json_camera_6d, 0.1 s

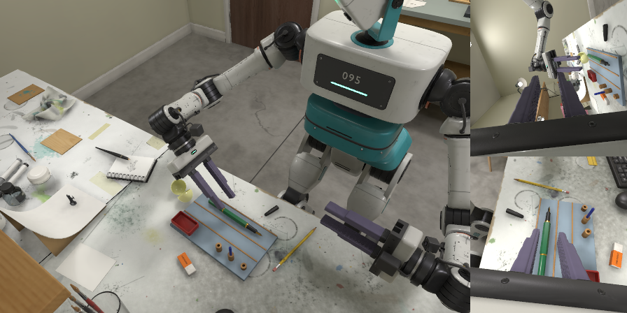R -28 113 871, 58 79 18, -63 58 -51, 33. L 204 126 711, -77 -44 46, -5 76 64, 32. Base. Camera 790, -4 -69 -72
{"right": {"position": [-0.028, 0.113, 0.871], "rotation": [0.513, -0.184, -0.839, -0.632, 0.581, -0.514], "gripper": 0.033}, "left": {"position": [0.204, 0.126, 0.711], "rotation": [0.637, -0.472, 0.609, -0.052, 0.763, 0.645], "gripper": 0.032}, "base": [0.000, 0.000, 0.000]}

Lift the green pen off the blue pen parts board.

{"right": {"position": [-0.020, 0.126, 0.873], "rotation": [0.515, -0.179, -0.838, -0.636, 0.576, -0.514], "gripper": 0.033}, "left": {"position": [0.204, 0.126, 0.711], "rotation": [0.637, -0.473, 0.609, -0.051, 0.762, 0.645], "gripper": 0.032}, "base": [0.000, 0.000, 0.000]}
